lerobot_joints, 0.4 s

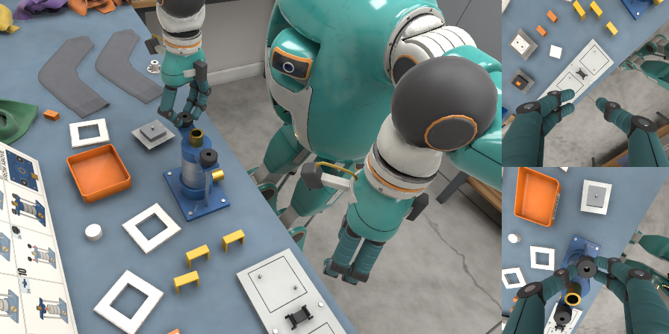R joints 110 32 -73 101 97 -91 -116, 391 49 175, 0 0 -100, -87 -49 0, 21, tips 0 -19 144, 12 20 146, -12 19 146. L joints 6 93 35 120 -75 110 -100, 314 425 242, 0 0 -100, -72 -70 1, 30, tips 0 24 145, 12 -24 147, -12 -24 147. Torso joints 449. Base. Camera 560 542 629, -38 -55 -75, -88 45 12
{"right_j1.pos": 109.9, "right_j2.pos": 31.5, "right_j3.pos": -72.6, "right_j4.pos": 101.1, "right_j5.pos": 97.0, "right_j6.pos": -90.8, "right_j7.pos": -116.1, "right_grip.pos": 17, "right_thumb_x.pos": 0.0, "right_thumb_y.pos": -19.0, "right_thumb_z.pos": 144.2, "right_index_x.pos": 11.5, "right_index_y.pos": 20.2, "right_index_z.pos": 146.2, "right_middle_x.pos": -11.5, "right_middle_y.pos": 18.7, "right_middle_z.pos": 145.9, "left_j1.pos": 6.1, "left_j2.pos": 92.6, "left_j3.pos": 35.2, "left_j4.pos": 120.2, "left_j5.pos": -74.8, "left_j6.pos": 109.9, "left_j7.pos": -100.0, "left_grip.pos": 24, "left_thumb_x.pos": 0.0, "left_thumb_y.pos": 24.0, "left_thumb_z.pos": 145.0, "left_index_x.pos": 11.5, "left_index_y.pos": -23.6, "left_index_z.pos": 146.7, "left_middle_x.pos": -11.5, "left_middle_y.pos": -23.6, "left_middle_z.pos": 146.7, "t1.pos": 449.5, "forward.pos": 0.0, "left.pos": 0.0, "turn_left.pos": 0.0}

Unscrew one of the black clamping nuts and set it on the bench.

{"right_j1.pos": 108.8, "right_j2.pos": 31.2, "right_j3.pos": -70.9, "right_j4.pos": 101.2, "right_j5.pos": 96.2, "right_j6.pos": -92.7, "right_j7.pos": -160.1, "right_grip.pos": 7, "right_thumb_x.pos": 0.0, "right_thumb_y.pos": -20.1, "right_thumb_z.pos": 144.3, "right_index_x.pos": 11.5, "right_index_y.pos": 21.3, "right_index_z.pos": 146.2, "right_middle_x.pos": -11.5, "right_middle_y.pos": 19.7, "right_middle_z.pos": 145.9, "left_j1.pos": 6.2, "left_j2.pos": 92.7, "left_j3.pos": 35.3, "left_j4.pos": 120.2, "left_j5.pos": -74.7, "left_j6.pos": 110.0, "left_j7.pos": -100.0, "left_grip.pos": 24, "left_thumb_x.pos": 0.0, "left_thumb_y.pos": 25.1, "left_thumb_z.pos": 144.9, "left_index_x.pos": 11.5, "left_index_y.pos": -23.7, "left_index_z.pos": 146.3, "left_middle_x.pos": -11.5, "left_middle_y.pos": -23.7, "left_middle_z.pos": 146.3, "t1.pos": 449.0, "forward.pos": 0.0, "left.pos": 0.2, "turn_left.pos": 0.0}
